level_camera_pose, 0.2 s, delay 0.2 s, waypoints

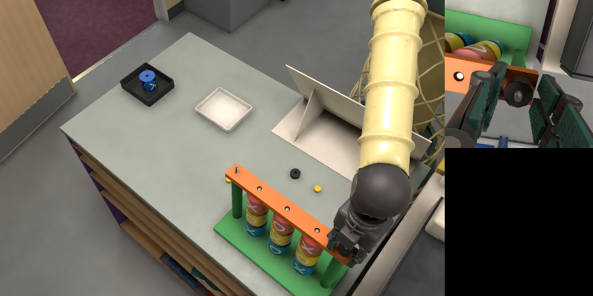R 226 776 297, 0 100 0, 69 0 -73, 38. Camera 1045, -3 82 57, 100 3 0
R556694324500600500569500427038

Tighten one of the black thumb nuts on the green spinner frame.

R556694324500600500568500427000
